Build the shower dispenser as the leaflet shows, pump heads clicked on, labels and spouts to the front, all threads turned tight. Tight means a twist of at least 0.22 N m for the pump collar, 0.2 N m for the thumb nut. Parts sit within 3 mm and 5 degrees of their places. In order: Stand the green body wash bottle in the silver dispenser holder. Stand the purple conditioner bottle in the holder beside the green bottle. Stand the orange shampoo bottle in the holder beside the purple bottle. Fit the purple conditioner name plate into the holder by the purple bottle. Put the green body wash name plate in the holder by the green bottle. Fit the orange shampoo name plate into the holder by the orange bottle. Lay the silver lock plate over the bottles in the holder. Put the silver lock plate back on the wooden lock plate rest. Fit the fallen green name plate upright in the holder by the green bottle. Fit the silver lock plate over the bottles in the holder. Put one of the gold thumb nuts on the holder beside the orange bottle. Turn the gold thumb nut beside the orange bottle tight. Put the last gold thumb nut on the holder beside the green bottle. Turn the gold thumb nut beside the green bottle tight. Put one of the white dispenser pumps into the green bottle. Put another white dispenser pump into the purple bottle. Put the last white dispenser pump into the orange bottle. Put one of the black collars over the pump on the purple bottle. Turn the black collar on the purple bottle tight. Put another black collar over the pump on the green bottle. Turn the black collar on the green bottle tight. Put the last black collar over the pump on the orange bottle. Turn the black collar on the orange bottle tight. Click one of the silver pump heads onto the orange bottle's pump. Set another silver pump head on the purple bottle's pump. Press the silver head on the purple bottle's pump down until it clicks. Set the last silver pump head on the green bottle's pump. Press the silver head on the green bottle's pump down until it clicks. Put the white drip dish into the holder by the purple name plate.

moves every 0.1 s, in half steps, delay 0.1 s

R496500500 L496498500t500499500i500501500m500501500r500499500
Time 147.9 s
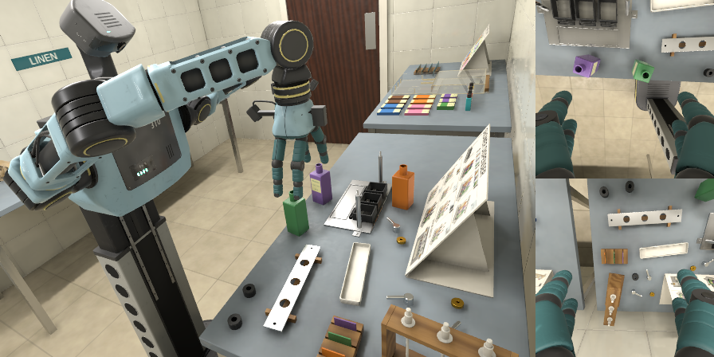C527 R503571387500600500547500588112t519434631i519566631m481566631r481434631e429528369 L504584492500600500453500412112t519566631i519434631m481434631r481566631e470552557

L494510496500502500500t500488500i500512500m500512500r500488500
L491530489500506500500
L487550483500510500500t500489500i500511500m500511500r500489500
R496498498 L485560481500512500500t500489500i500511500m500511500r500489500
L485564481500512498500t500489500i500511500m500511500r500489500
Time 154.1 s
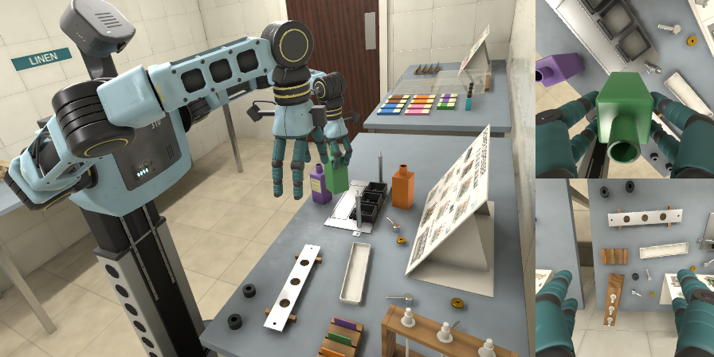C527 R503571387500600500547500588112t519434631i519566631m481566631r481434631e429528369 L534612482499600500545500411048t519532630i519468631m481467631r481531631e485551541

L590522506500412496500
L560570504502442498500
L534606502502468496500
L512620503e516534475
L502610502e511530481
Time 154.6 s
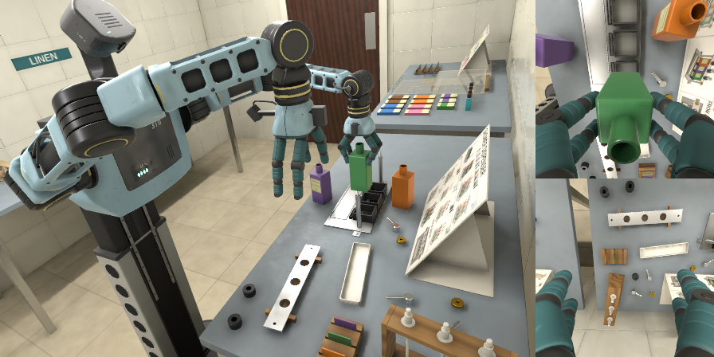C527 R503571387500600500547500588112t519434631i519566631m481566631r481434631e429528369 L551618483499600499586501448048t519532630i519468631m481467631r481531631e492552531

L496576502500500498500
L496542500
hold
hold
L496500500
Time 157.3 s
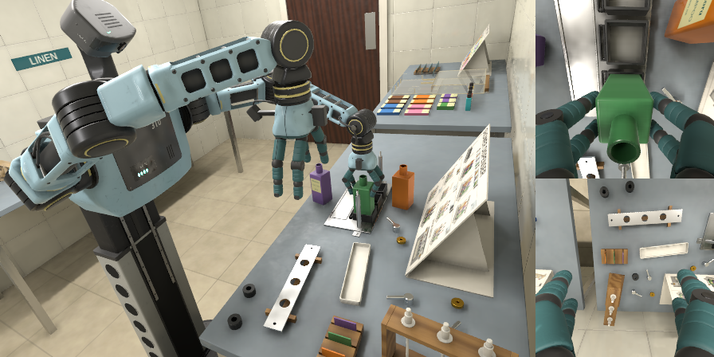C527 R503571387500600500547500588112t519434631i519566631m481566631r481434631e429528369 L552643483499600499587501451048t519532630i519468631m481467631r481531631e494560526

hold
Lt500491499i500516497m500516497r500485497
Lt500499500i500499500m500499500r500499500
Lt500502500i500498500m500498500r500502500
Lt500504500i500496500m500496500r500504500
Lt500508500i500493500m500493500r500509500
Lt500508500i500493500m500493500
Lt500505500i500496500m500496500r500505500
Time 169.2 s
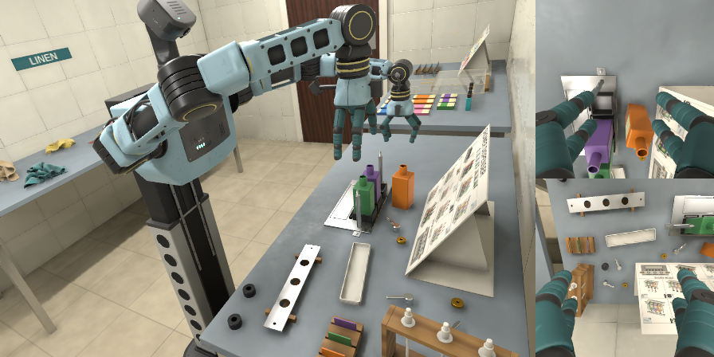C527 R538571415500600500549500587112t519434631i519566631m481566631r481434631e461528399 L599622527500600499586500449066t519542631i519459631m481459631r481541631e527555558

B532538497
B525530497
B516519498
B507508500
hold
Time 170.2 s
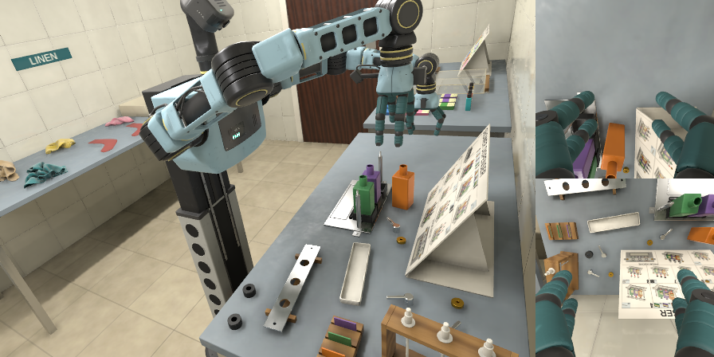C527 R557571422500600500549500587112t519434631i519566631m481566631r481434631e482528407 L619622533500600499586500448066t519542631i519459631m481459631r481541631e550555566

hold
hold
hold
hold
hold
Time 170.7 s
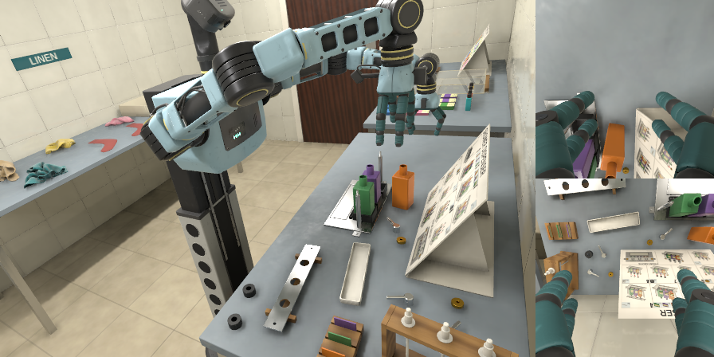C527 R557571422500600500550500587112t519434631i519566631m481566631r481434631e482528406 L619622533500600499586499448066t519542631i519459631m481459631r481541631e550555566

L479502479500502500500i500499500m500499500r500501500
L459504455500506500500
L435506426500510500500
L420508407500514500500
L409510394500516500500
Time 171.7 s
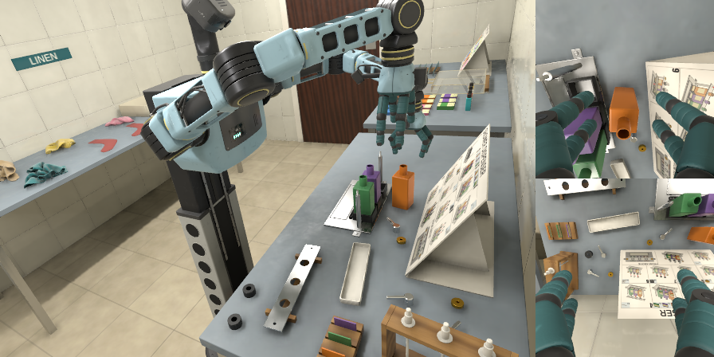C527 R557571422500600500550500587112t519434631i519566631m481566631r481434631e482528407 L595626503500600500577500436067t519542631i519458631m481459631r481542631e551554565

L451506445
L472502472
hold
hold
hold
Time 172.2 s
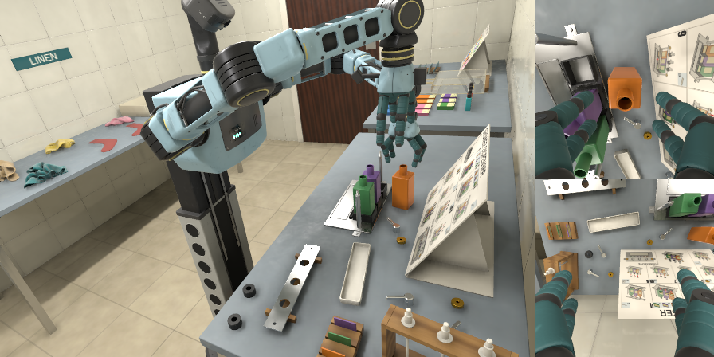C527 R557571422500600500550500587112t519434631i519566631m481566631r481434631e482528407 L587627495500600500574500433067t519542631i519458631m481459631r481542631e552553561

hold
L498520498
L498544500
L498568500500498502500
L498580502
L498576500
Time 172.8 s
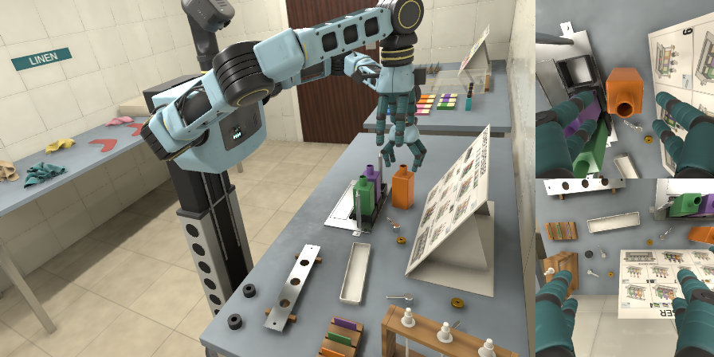C527 R557571422500600500550500587112t519434631i519566631m481566631r481434631e482528407 L587633495500600500574500433067t519542631i519458631m481459631r481542631e553555559

L496564500
L496542500
hold
hold
Lt500494500i500506500m500506500r500495500
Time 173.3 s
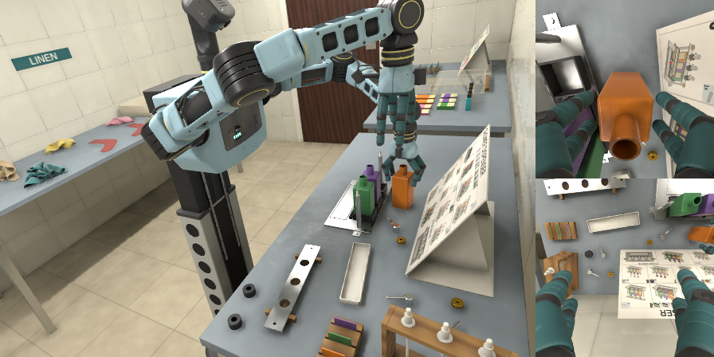C527 R557571422500600500550500587112t519434631i519566631m481566631r481434631e482528407 L587645495499600500575501434067t519542631i519458631m481459631r481542631e554560557

Lt500498500i500503500m500503500r500498500
Lt500491500i500513499m500513499r500487499
Lt500495500i500505500m500505500r500495500
Lt500495500i500505500m500505500r500495500
Lt500497499i500506499m500506499r500494499
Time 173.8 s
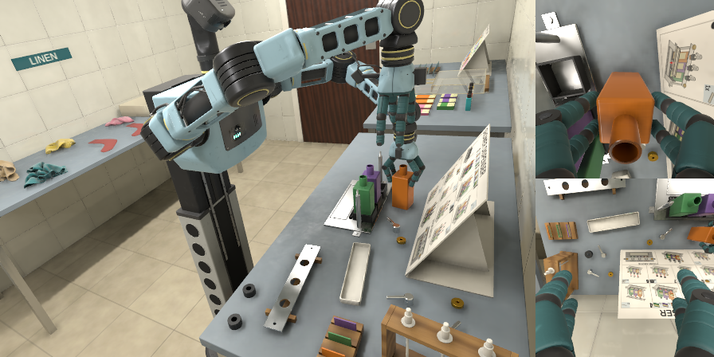C527 R557571422500600500550500587112t519434631i519566631m481566631r481434631e482528407 L587645495499600500575501434052t519534631i519466631m481466631r481534631e554560557

Lt500489498i500518496m500518496r500482496
Lt500482496i500528492m500529492r500471492
Lt500480496i500530491m500531491r500469491
Lm500530491
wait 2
L498474500
L498448500
L498412500
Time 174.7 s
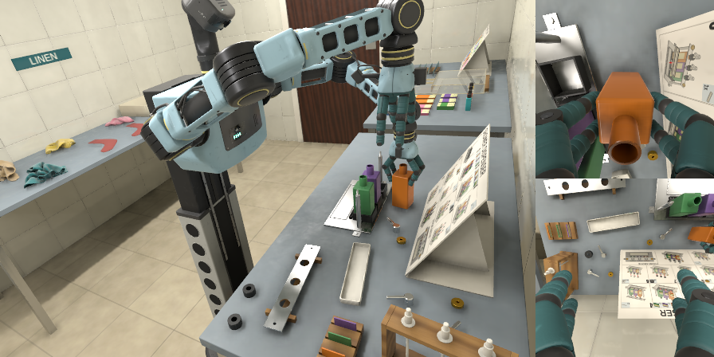C527 R557571422500600500550500587112t519434631i519566631m481566631r481434631e482528407 L587644495499600500575501434048t519532630i519468631m481468631r481532631e554560557

L496384500e493458518
L492366505e488448523
L485360515500496500500
L465374540500490500500
L446400567500482500500
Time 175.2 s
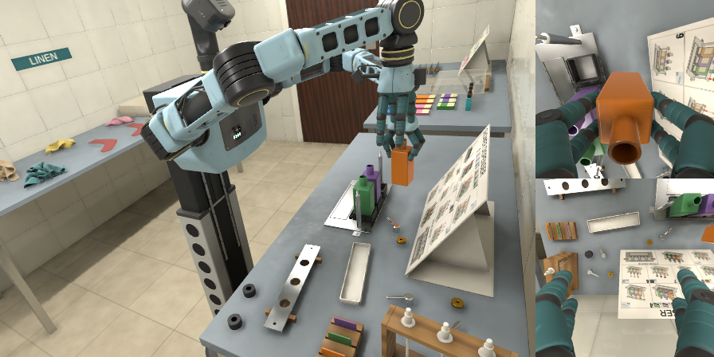C527 R557571422500600500550500587112t519434631i519566631m481566631r481434631e482528407 L586620496500600499576500435048t519532630i519468631m481468631r481532631e552552562

L428448590502476500500
L422496595502474502500
L431554582502476502500
L446596559502482502500
L468612534
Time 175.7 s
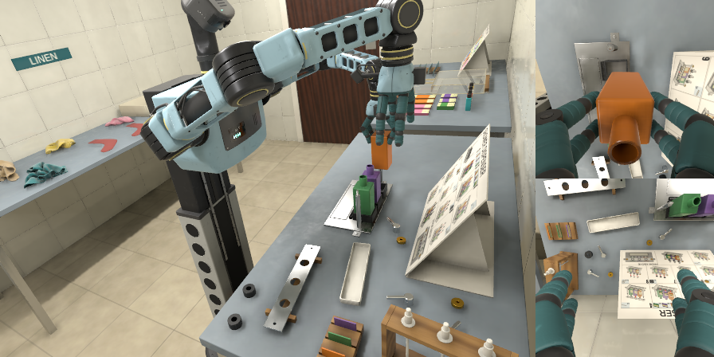C527 R557571422500600500549500587112t519434631i519566631m481566631r481434631e483528407 L573616512500600499585499447048t519532630i519468631m481468631r481532631e542553580

L483604517
L490572507
hold
hold
L496502500
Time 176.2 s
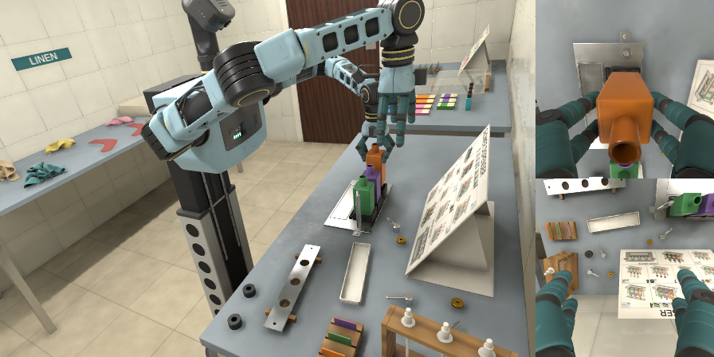C527 R557571422500600500550500587112t519434631i519566631m481566631r481434631e482528407 L571633516499600500586501450048t519532630i519468631m481468631r481532631e540558583

hold
hold
L498510500498500500500
L500520500
L500532500
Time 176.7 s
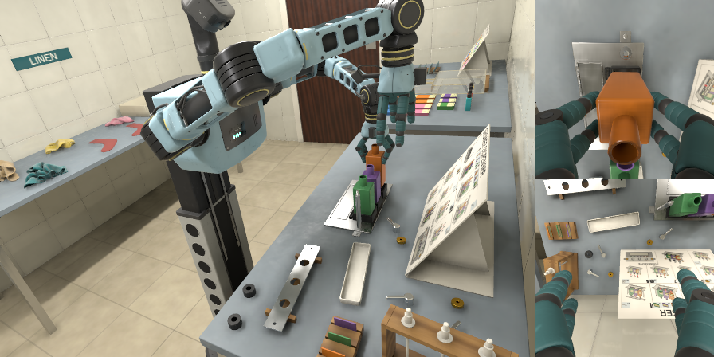C527 R557571422500600500550500587112t519434631i519566631m481566631r481434631e483528407 L571634516499600500586500450048t519532630i519468631m481468631r481532631e540558583

L498536500e509502487
L498538500e509502487
L496536498e509502487
L496530498500500500500e509504489
L498522500e507502490
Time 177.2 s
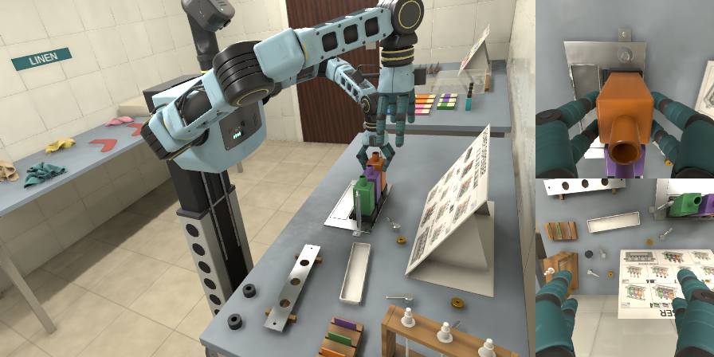C527 R557571422500600500550500587112t519434631i519566631m481566631r481434631e482527406 L571641516499600499586500450048t519532630i519468631m481468631r481532631e541559581

L498512500
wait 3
Lt500491499i500516497m500516497r500484497
Lt500499500i500499500m500501500r500501500
Lt500502500i500498500m500498500r500502500
Lt500504500i500496500m500496500r500504500
Lt500508500i500492500m500492500r500507500
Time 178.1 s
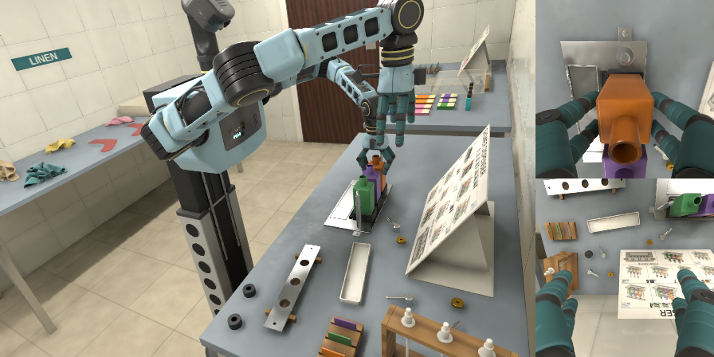C527 R557571422500600500550500587112t519434631i519566631m481566631r481434631e483528407 L571644516499600499586500450051t519534631i519466631m481467631r481534631e542559580

Lt500507500m500492500r500507500
Lt500504500i500495500m500495500r500505500
Lr500502500
hold
hold
R488512493500476500500t500512500i500488500m500488500r500512500 L498476500
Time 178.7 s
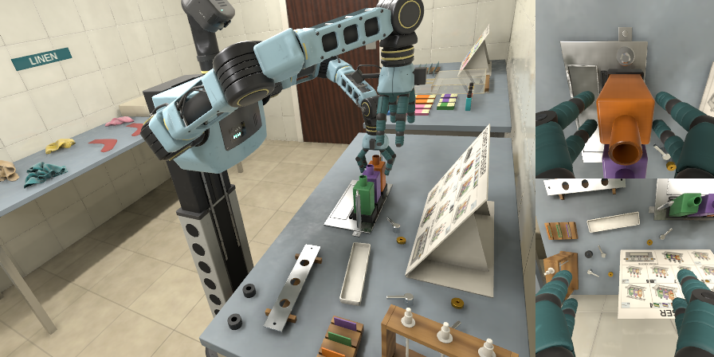C527 R557571422500600500550500587112t519434631i519566631m481566631r481434631e482528407 L571644516499600499587500450066t519541631i519459631m481459631r481541631e542559580

R481528485500452498500 L498452500
R473546476500422498500t500511500i500489500m500489500r500511500 L496428500
R466556470500402498500t500510499i500490499m500490499r500510499 L496416500
R464564466500388498500t500511500i500490500m500490500r500510500 L496408498
R462568466500384498500t500511500i500489500m500489500r500511500 L498408500
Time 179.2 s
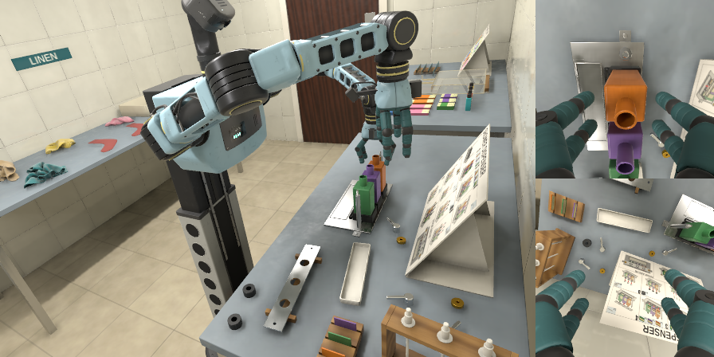C527 R553578418501600500508500600083t519451631i519550631m481550631r481450631e479530400 L571633516499600499587500450066t519541631i519459631m481459631r481541631e540557583

R464568466500382496500t500505500i500489500m500489500r500511500 L498432500
R462568466500382496500t500504500i500496500m500496500r500504500
R462568466502382498500t500504500i500496500m500496500r500504500
R462568466502380498500t500505500i500494500m500494500r500506500
R462568464502380498500t500517498i500475496m500475496r500525496 L496498500
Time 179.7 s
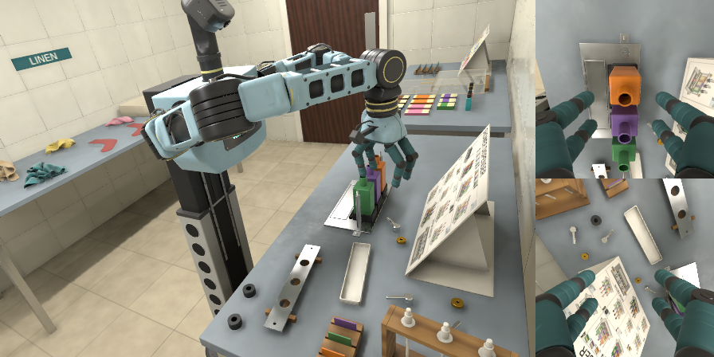C527 R547592411502600502432500574063t519461631i519540631m481540631r481460631e473537388 L571622516499600499586500450066t519541631i519459631m481459631r481541631e539556584

R462568464502380498500t500507499i500491499m500491499r500509499e470538464
R462568466502382500500t500496500i500505500m500505500r500495500e474536470
R462568466502382500500e478536475
R464570466502382500500e477538477
R464568466502380500500
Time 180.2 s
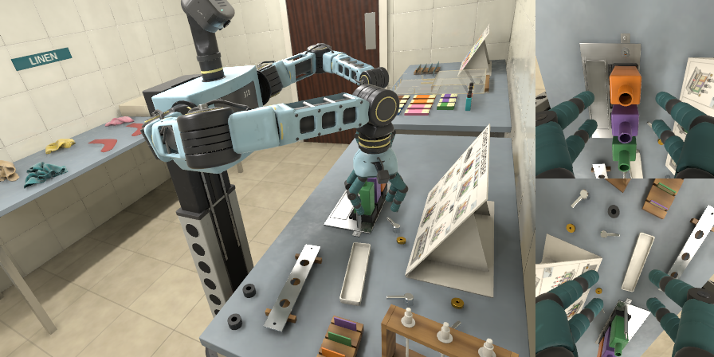C527 R540606404500600504400500499056t519463631i519535631m481535631r481465631e467545380 L571622516499600499586500450066t519541631i519459631m481459631r481541631e539556584

R464568466502380500500
R464568466502380500500
R464568466502382502500
R464568466502380502500
R464570466502380502500
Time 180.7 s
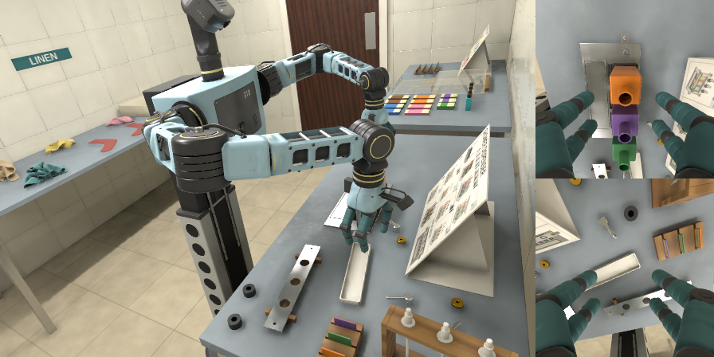C527 R533620397495600504433500426059t519462631i519538631m481538631r481462631e462553376 L571622516499600499586500450066t519541631i519459631m481459631r481541631e538556584

R462570468502380502500
R462570466500382502500e485524491
R462568466500382502500e487520491
R464568468500380502500
R464568468500380502500
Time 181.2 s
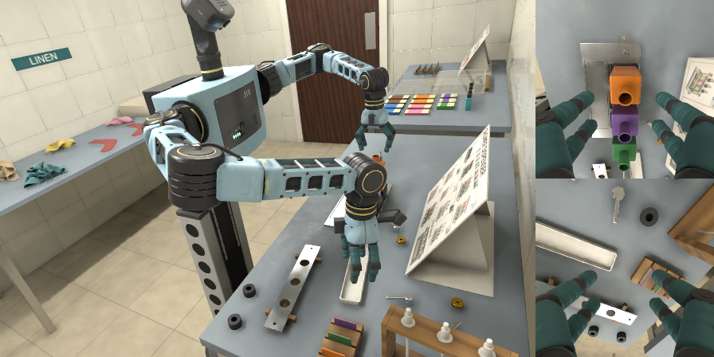C527 R526635390492600499510500401059t519462631i519538631m481538631r481462631e459558374 L571622516499600499586500450066t519541631i519459631m481459631r481541631e539556584

R464568468498380502500
R464566468498384502500
R466560470498396502500
R471550476498412502500
R481532483498440500500
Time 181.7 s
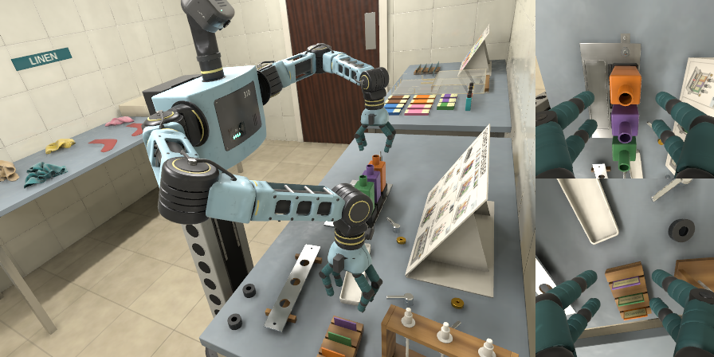C527 R519648384494600492578500438059t519462631i519538631m481538631r481462631e454563372 L571622516499600499586500450066t519541631i519459631m481459631r481541631e539556584

hold
hold
hold
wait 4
R496498502
hold
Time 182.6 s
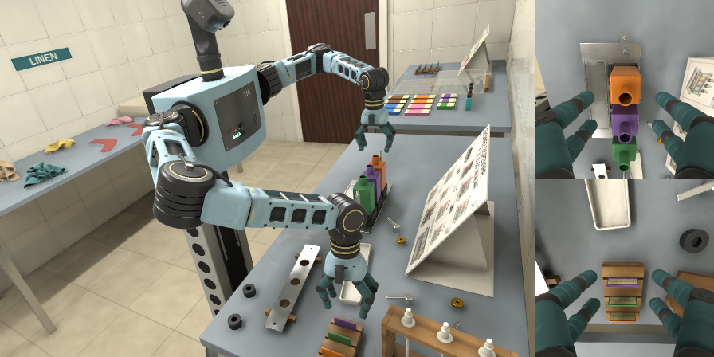C527 R518651382496599491589500454059t519462631i519538631m481538631r481462631e452564372 L571622516499600499586500450066t519541631i519459631m481459631r481541631e539556584

hold
hold
hold
R498520502500502500500
R496542504
R496556504500502500500
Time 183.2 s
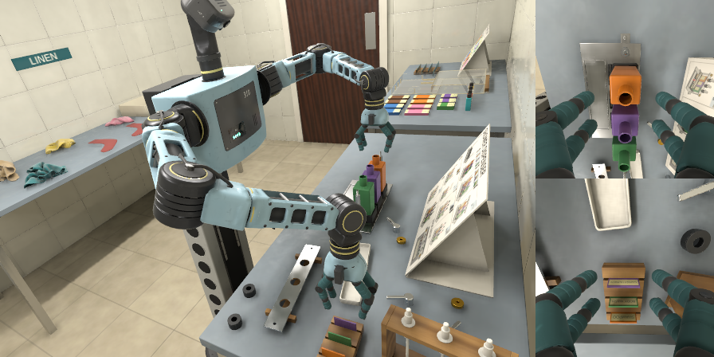C527 R518653382495599491589500454059t519462631i519538631m481538631r481462631e452564372 L571622516499600499586500450066t519541631i519459631m481459631r481541631e539556584

R496554502500502500500
R498538502
Re510502505
hold
hold
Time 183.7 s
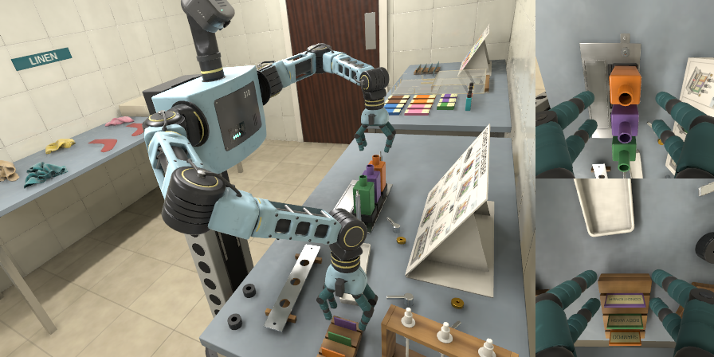C527 R517661382495599491588500453059t519462631i519538631m481538631r481462631e455569373 L571622515499600499586500450066t519541631i519459631m481459631r481541631e539556584

hold
hold
Rt500505500i500495500m500495500r500505500
hold
Rt500505500i500495500m500495500r500505500
Rt500505500i500495500m500495500r500505500
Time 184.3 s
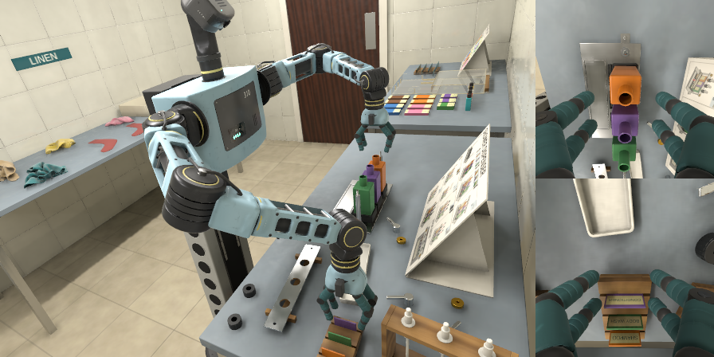C527 R517661383495599491588500453053t519466631i519535631m481535631r481465631e455568373 L571622516499600499586500450066t519541631i519459631m481459631r481541631e539556584

Rt500502500
Rt500507499i500489498m500489498r500511498
Rt500511497i500482495m500481495r500519495
Rt500514496i500479493m500476493r500524493
Rt500496501i500506501m500498500r500502500
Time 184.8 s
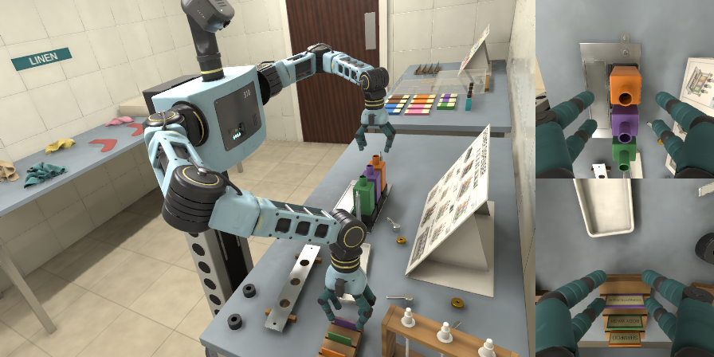C527 R517661383495599491588500453032t519475630i519523630m481531631r481469631e455568373 L571622516499600499586500450066t519541631i519459631m481459631r481541631e539556584

Ri500513504
Ri500514504
Rm500496500r500504500
hold
Rm500495500r500505500
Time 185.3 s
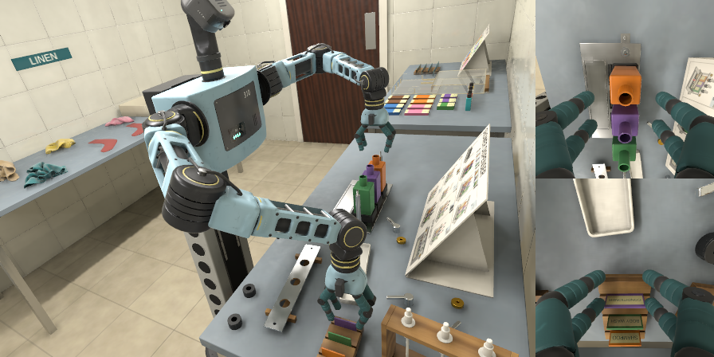C527 R517661383495599491588500453041t519471631i519528631m481532631r481468631e455568373 L571622516499600499586500450066t519541631i519459631m481459631r481541631e539556584

R498496500
R498478502m500494499r500506499
R496456508500496500500
R492440536502486498500m500493499r500507499
R486434567504474498500
R480438601508462499500m500493499r500507499
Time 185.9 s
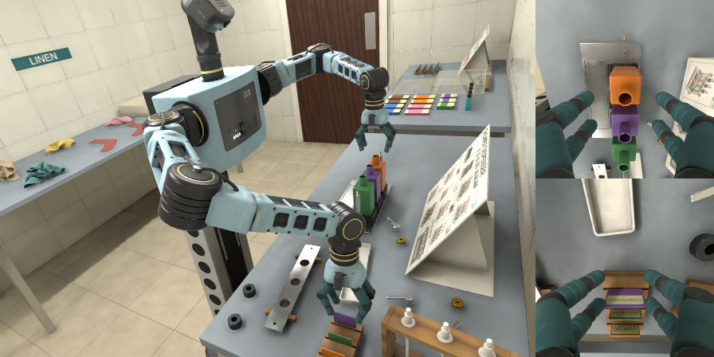C527 R517656384496599491589500455042t519471631i519529631m481531632r481469632e453565372 L571622515499600499586500450066t519541631i519459631m481459631r481541631e539556584

R478444627510452499500m500492499r500508499
R475452641512446499500
R473458645512444499500
R474466631510450499500m500491498r500509498
R477472611508458501500
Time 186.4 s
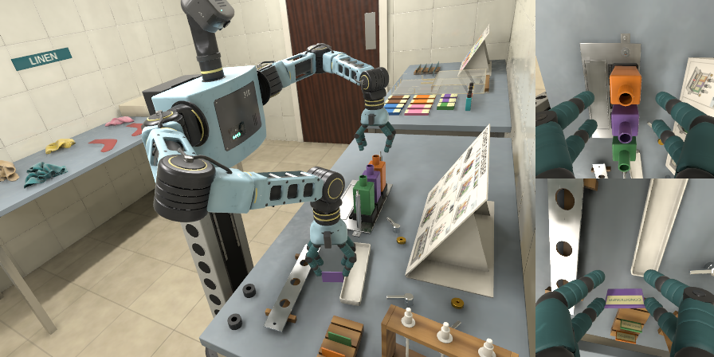C527 R513645408499600496599500485042t519471631i519529631m481531632r481469632e454561372 L571622516499600499586500450066t519541631i519459631m481459631r481541631e539556584

R485482573506472500500
Rm500490498r500510498
hold
R496500504502498500500
Rm500489498r500511498
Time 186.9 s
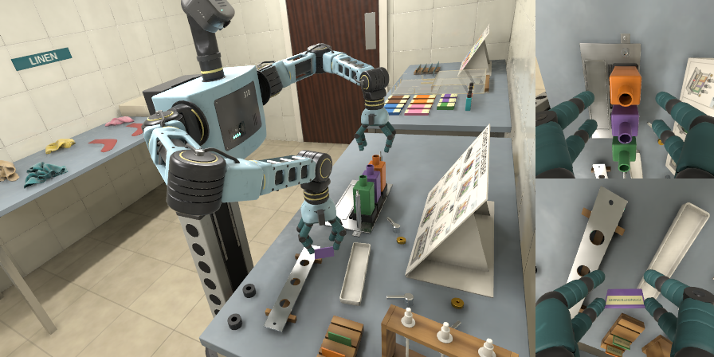C527 R511641423500600499600500504042t519471631i519529631m481531631r481469631e458561374 L571622516499600499586500450066t519541631i519459631m481459631r481541631e539556584

hold
hold
R498498500m500488498r500512498 B501501501
B507505509
B518514523
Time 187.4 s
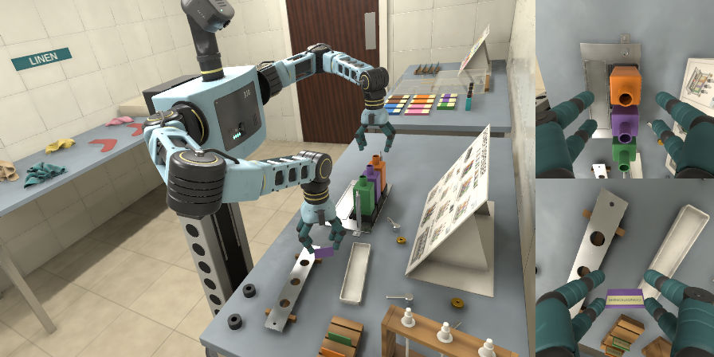C527 R511641423500600500600500505042t519471631i519529631m481531631r481469631e458561374 L571622516499600499587500450066t519541631i519459631m481459631r481541631e539556584

Rm500487497r500513497 B529524538
B537532549
B541536554
B540535553
Rm500486497r500514497 B535529546
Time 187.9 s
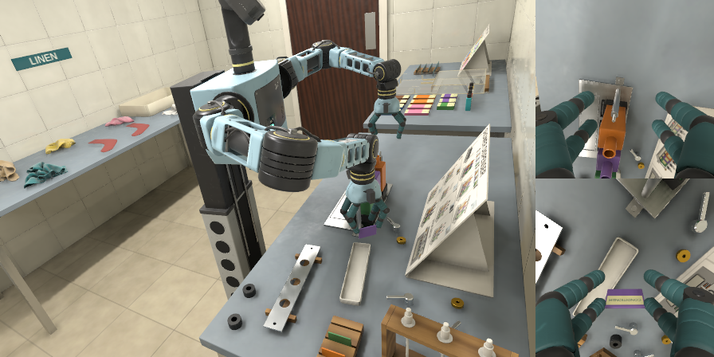C527 R546642440499600500598501521042t519471631i519529631m481531631r481469631e496561382 L590623542499600499594501465066t519541631i519459631m481459631r481541631e545556602

B525521534
B513511518
hold
Rm500485497r500515497
hold
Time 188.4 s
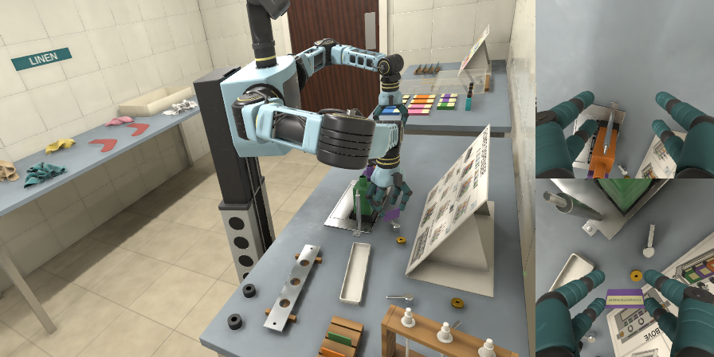C527 R561641452500600500596500529042t519471631i519529631m481531631r481469631e522561390 L596622557499600499596500473066t519541631i519459631m481459631r481541631e548556615

hold
Rm500484497r500516497
hold
hold
Rm500484496r500516496
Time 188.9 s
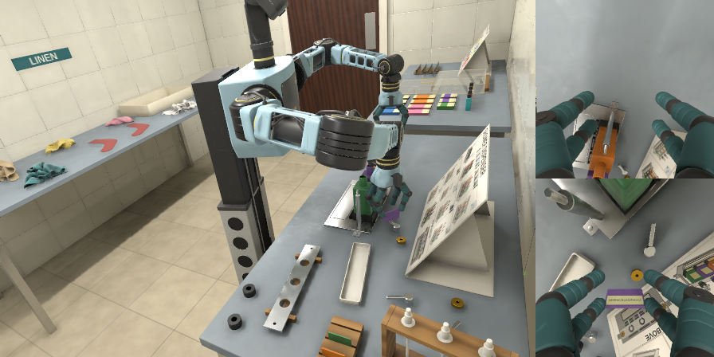C527 R561641452500600500596500529042t519471631i519529631m481530631r481470631e522561391 L597623557499600499596501473066t519541631i519459631m481459631r481541631e548556615

Rm500483496r500517496
hold
hold
R495480518500492500500
R487460539498484500500m500482496r500518496
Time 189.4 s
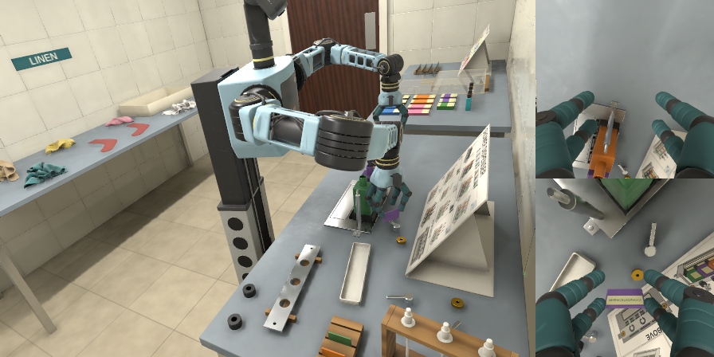C527 R561641452500600500596500529042t519471631i519529631m481530631r481470631e522561391 L596622556499600499596500473066t519541631i519459631m481459631r481541631e548556615

R480436567496474498500
R474422589496468498500
R473416603494462498500
R469416612494458498500m500481495r500519495
R466422618494454498500
